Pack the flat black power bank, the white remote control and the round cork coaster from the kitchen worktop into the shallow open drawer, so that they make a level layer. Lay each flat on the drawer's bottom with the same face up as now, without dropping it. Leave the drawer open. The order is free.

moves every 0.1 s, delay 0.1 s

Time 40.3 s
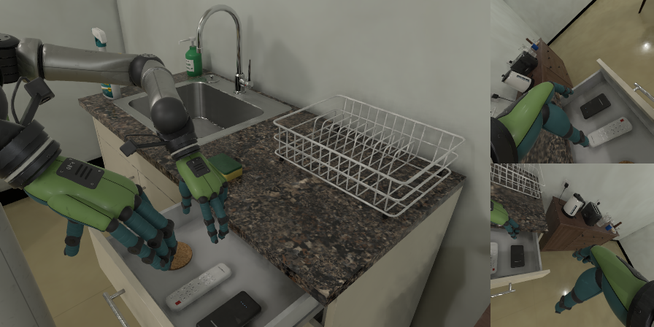C532 R461582333499600500600501502096t515488623i521606624m504606625r487607622l472604602e373560280 L476626394501600499434501575095t515508624i524398626m507398625r490459566l478461560e433581494

hold
hold
hold
hold
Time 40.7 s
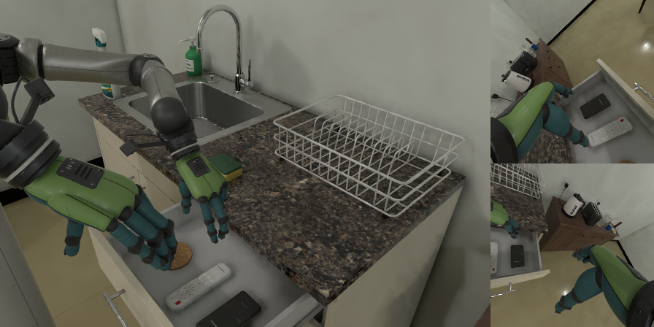C532 R461582333499600500600501502096t515488623i521606624m504606625r487607622l472604602e373560280 L476626394501600499434501575095t515508624i524398626m507398625r490459566l478461560e433581494

hold
hold
hold
hold
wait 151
done
